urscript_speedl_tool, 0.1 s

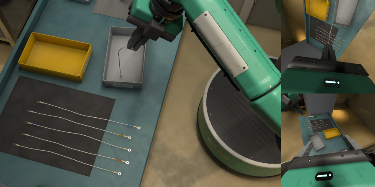R 1 594 766, -60 52 -61, -80 -32 51, 110. L -25 683 459, -50 86 -9, 86 48 -16, 3. Camera 975, -1 90 44, 100 1 0

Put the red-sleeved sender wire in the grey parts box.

speedl(in_tool([-0.001, 0.001, -0.001, 0.00, 0.00, 0.00]), a=5) # right
rq_move(0) # right
speedl(in_tool([0.143, 0.020, 0.129, -0.13, 0.13, -0.04]), a=5) # left
rq_move(254) # left
